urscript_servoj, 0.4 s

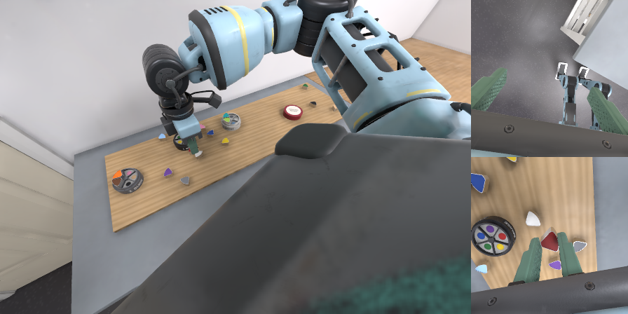R joints 137 40 -107 112 -80 80 -6, 471 -172 904, 0 0 -100, -97 25 0, 23. L joints 6 114 39 132 115 -85 53, 359 318 998, -1 0 -100, 0 -100 0, 110. Torso joints 361. Base. Head -46 54. Camera 180 -52 1252, 41 -42 -81, -72 -70 0
servoj([2.3877, 0.7004, -1.8667, 1.9515, -1.4007, 1.3954, -0.1103]) # right
rq_move(202) # right
servoj([0.1093, 1.9904, 0.6799, 2.2978, 2.0077, -1.4811, 0.9301]) # left
rq_move(0) # left
set_torso([0.361])
set_base([0.000, 0.000, 0.0000])
set_head([-0.7999, 0.9485])

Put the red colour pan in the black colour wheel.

servoj([2.3328, 0.6203, -1.8693, 1.6173, -1.3845, 1.4085, -0.4117]) # right
rq_move(209) # right
servoj([0.1131, 1.9898, 0.6820, 2.2977, 2.0105, -1.4841, 0.9303]) # left
set_torso([0.360])
set_base([0.000, 0.000, -0.0002])
